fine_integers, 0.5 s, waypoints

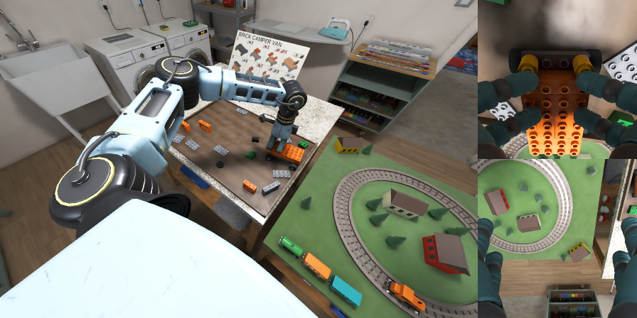R 542 -167 1302, 0 0 -100, 0 100 0, 112, tips 19 -66 131, 19 66 131, -19 66 131, -19 -66 131. L 529 204 935, 1 1 -100, 98 21 1, 28, tips 18 22 107, 19 -22 107, -19 -22 108, -19 22 107. Base. Head 40 53. Camera 107 47 1409, 46 39 -79, 64 -76 0
54229,-16735,130208,12,31400,12,11170,1858,-6587,13115,1857,6572,13120,-1857,6572,13120,-1857,-6571,13121,52938,20355,93513,-19694,-24453,-168,2761,1846,2175,10746,1857,-2206,10696,-1857,-2161,10813,-1857,2232,10721,0,0,0,7005,9187

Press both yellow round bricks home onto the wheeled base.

54591,-16602,129990,13,31421,-11,11170,1858,-6583,13117,1857,6567,13123,-1857,6567,13123,-1857,-6567,13123,52768,20463,93661,-19709,-24476,54,3268,1844,2445,11029,1857,-2415,11045,-1857,-2428,10926,-1857,2441,11062,10,2,2,7001,9182
